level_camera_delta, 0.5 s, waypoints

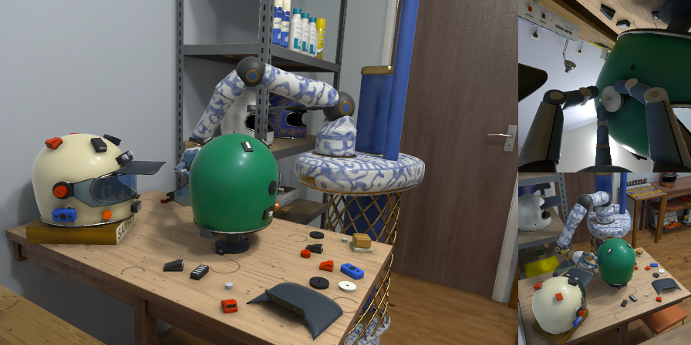R -178 234 1037, 15 19 -97, 98 -16 12, 32, tips 0 -18 143, 25 9 145, -25 9 146. Base. Camera 429, 1 21 98, 100 -5 0

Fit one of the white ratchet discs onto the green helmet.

R505500498500501501468t500512494i474490487m525490487 B500500500
